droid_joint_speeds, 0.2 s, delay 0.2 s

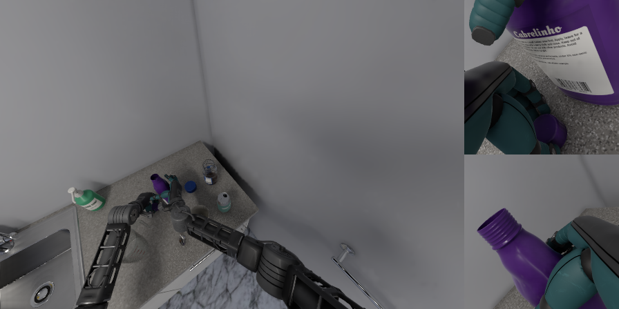R joints 37 -15 -63 51 -44 -33 155, 610 266 155, 42 83 -37, 89 -45 0, 96, tips 15 -12 123, 21 106 124, 4 106 125, -13 107 122. L joints 10 24 -8 84 23 -54 4, 580 339 24, 1 0 -100, -100 4 -1, 36, tips 15 -20 125, 24 -71 126, 6 -70 126, -10 -40 66. Torso joints 640. Base. Camera 235 -12 808, 62 -10 -78, -15 -99 0

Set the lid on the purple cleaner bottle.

[0.00, 0.00, 0.00, -0.01, -0.01, 0.00, 0.01, 0.00, 0.000, 0.000, 0.000, 0.000, 0.000, 0.000, 0.000, 0.000, 0.000, 0.000, 0.000, 0.000, 0.00, 0.00, 0.00, -0.01, 0.00, 0.01, 0.00, 0.83, 0.014, -0.169, -0.059, -0.009, 0.085, -0.029, 0.000, 0.075, -0.034, 0.000, 0.000, -0.011, 0.002, 0.000, 0.000, 0.00]
